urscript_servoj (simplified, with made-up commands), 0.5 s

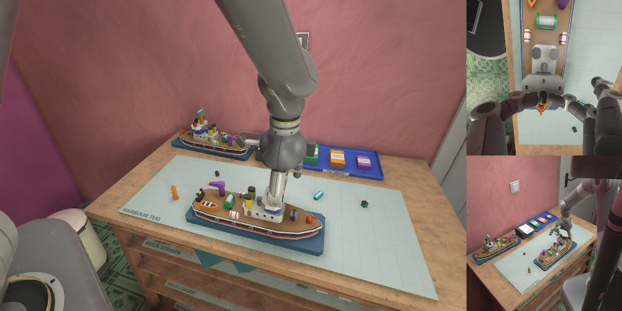R joints 18 25 18 114 -23 47 -33, 554 -18 121, 3 1 -100, 89 46 3, 15, tips 0 -22 158, 30 97 176, 0 16 160, -30 95 176. Torso joints 702. Base. Camera 191 -269 505, 56 64 -53, 73 -68 -5
servoj([0.3068, 0.4418, 0.3089, 1.9879, -0.3962, 0.8283, -0.5840])
rq_move(230)
set_thumb([0.000, -0.022, 0.158])
set_index([0.030, 0.097, 0.176])
set_middle([0.000, 0.016, 0.160])
set_ring([-0.030, 0.095, 0.176])
set_torso([0.702])
set_base([0.000, 0.000, 0.0000])

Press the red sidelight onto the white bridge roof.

servoj([0.3101, 0.4265, 0.3132, 1.9848, -0.3943, 0.8493, -0.5958])
rq_move(202)
set_thumb([0.000, -0.030, 0.157])
set_index([0.030, 0.123, 0.158])
set_middle([0.000, 0.027, 0.160])
set_ring([-0.030, 0.123, 0.158])
